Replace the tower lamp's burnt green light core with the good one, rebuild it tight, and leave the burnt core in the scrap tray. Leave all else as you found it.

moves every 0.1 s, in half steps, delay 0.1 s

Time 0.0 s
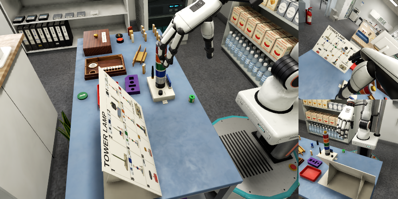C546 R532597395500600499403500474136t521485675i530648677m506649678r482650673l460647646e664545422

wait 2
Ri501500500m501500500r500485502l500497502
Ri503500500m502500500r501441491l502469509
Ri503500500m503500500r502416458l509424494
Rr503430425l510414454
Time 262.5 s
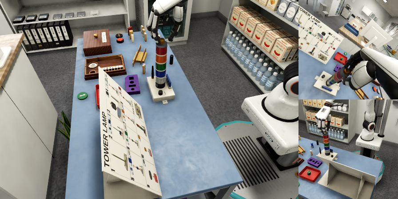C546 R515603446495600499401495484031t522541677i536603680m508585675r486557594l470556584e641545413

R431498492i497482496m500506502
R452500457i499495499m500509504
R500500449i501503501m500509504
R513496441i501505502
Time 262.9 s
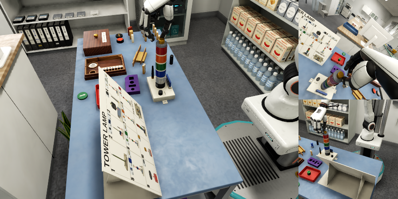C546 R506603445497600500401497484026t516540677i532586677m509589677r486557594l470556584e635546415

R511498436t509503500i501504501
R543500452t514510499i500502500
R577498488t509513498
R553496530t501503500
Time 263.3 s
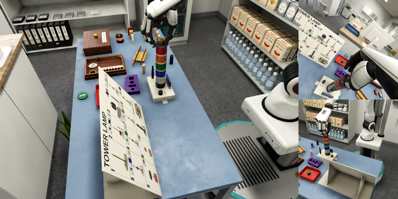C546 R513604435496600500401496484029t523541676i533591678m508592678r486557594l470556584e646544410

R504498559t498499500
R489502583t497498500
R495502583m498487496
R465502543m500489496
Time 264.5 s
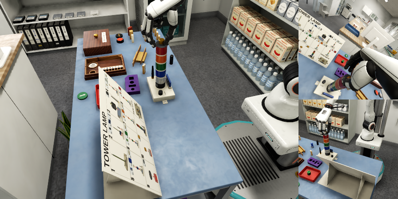C546 R511604435496600500401496484030t522540677i534591678m508591678r486557594l470556584e642544411

R502498560t498499500
R489504583t497498500m499494498
R495508583m498488497
R463508542t499499500m500491497
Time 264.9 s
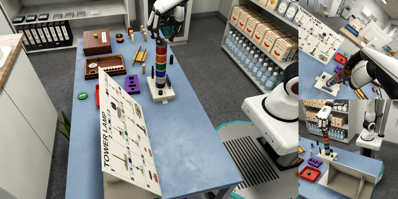C546 R515602445494600498402494483034t522542677i536601679m509593678r486557594l470556584e642544413

R430510494i497488498m500499500
R454502458m500502501
R500498449i500499500
R513496441i501501500
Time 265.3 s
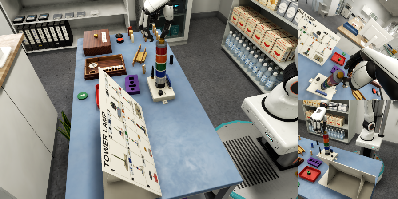C546 R506604446497600499401497484030t517539677i533590678m509590678r486557594l470556584e634546416

R509498435t510505500
R542498454t514511499
R576496485t511515498
R551496529t502504499
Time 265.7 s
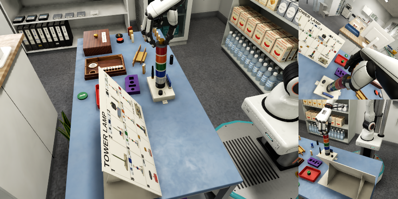C546 R513604435496600500401496484029t523541677i534591678m509591678r486557594l470556584e646544410

R504498559t498499500
R489504583t496498501m499494498
R495510585m498490497
R463508542t499499500i498496500m499492497
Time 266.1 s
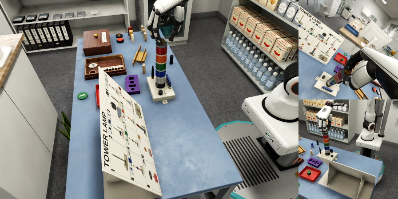C546 R515602443494600499402494483032t523542676i536596678m509597679r486557594l470556584e643544412

R432510494i497489499m500499500
R454504458m500501501
R503500452i500499500m501502501
R532498469i500501500
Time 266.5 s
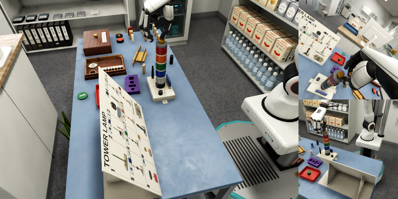C546 R506604446497600499401496484028t519541676i533590678m509590678r486557594l470556584e634546416

R538500484t509500501m500501500
R523500496t510503501
Rt503502500
R502500501t500501500
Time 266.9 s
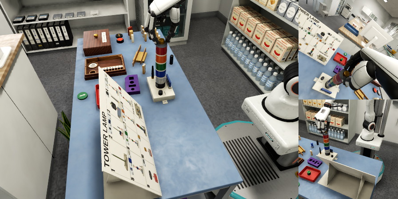C546 R511604442495600500401495484029t523541677i533591678m509592678r486557594l470556584e641545413

Rt498500500
Rt498503500i500497500m500497500
Rt499505500i500494500m500495500
Rt500506500m500495500
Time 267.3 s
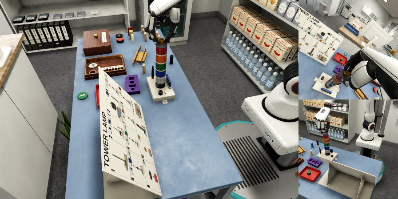C546 R511604442496600499401496484023t521544677i533589678m509589678r486557594l470556584e640545413

Rt500505500i500494500m500495500
Rt500500499i500494500m500495500
Rt500503499i500498499m500499499
Rt501514496i499495497m500495497r500501498l500500498
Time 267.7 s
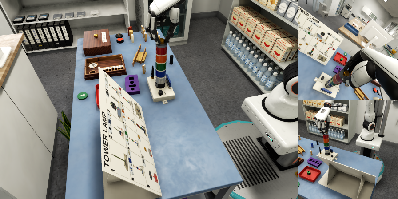C546 R511604442496600499401496484018t521545677i534584679m509585678r486557594l470556584e640545413

Rt502526492i498490496m500491495r500500496l500500496
R502498501500504500500t503533488i497486495m499486494r500500496l501500496
R500496500502522501500i497486495r500500496l501501496
R501496498502542501500r500500496l501501496
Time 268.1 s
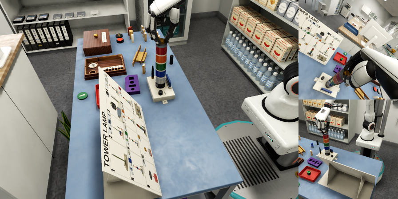C546 R512604442496600499401496488015t521548676i534583678m509584677r486557590l470556581e641545413

R500496500502552501500r500500496
R500494500502554501500r500501496l500501497
R498494499502552501500t506531489r499501496l500501497
R498494499504548501500
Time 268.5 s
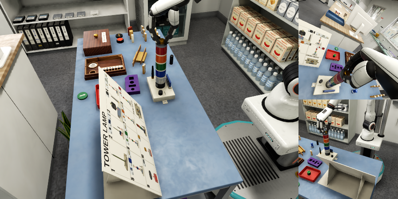C546 R512604442496600500403496525014t517548676i533583677m508585678r486557585l470557576e646544410

R500494500504530501500t510531489r499501496l500501497
hold
R499494502502502501500
Rt511532488r500502499l500501499
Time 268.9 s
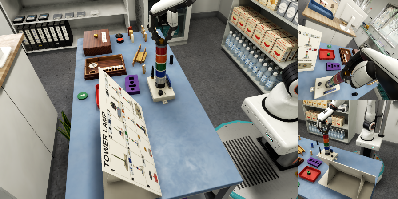C546 R512604441496600502409496542014t516548676i533582677m508585678r486558581l469559573e646544409

hold
R501494503499504502500
R499494502499516502500t512532488r500502499
R499492502501528503500
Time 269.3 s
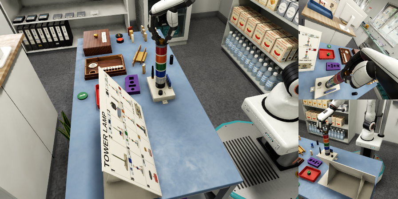C546 R512604441496600502411496545014t517548676i533582677m508585678r486560580l469560572e646544409

R500492500502534501500
R500492500502536501500t513532488m500486493
R497492501502536501500
R497492501501534503500
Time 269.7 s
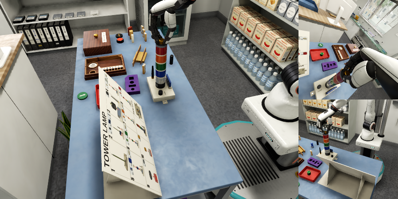C546 R512605442497600503425496566014t520548676i533582677m508585678r486561579l469560572e644544409

R500490500501520503500
R500490500502506501500
hold
hold
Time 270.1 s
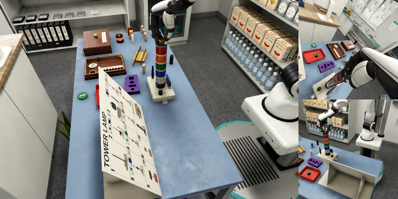C546 R511605442497600503433496574014t520548676i533582677m509585677r486561579l469560572e642544409

R498492499502520501500
R498492499502538501500
R498492499502544501500
R498492499502544501500
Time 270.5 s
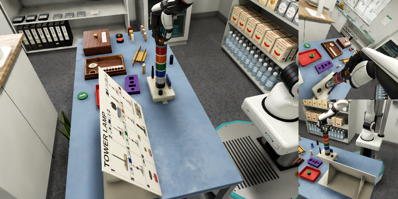C546 R511605441498600504447496585014t518548676i534583677m509585678r486561579l469560572e638545408

R498492499502546501500
R498490499500544500500t515532488i497487495m499485493
R499492502500526500500
R500492500502510501500
